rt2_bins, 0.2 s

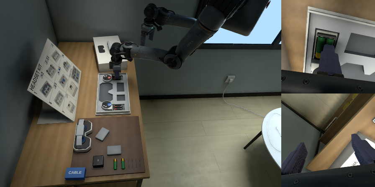R 463 11 200, 0 0 -100, 0 100 0, 94. L 511 278 40, 0 0 -100, -66 75 0, 0. Base. Camera -76 994 882, 33 -60 -73, -83 -55 8

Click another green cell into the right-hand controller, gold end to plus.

0 128 128 128 128 128 128 0 128 129 126 128 128 128 255 128 128 128
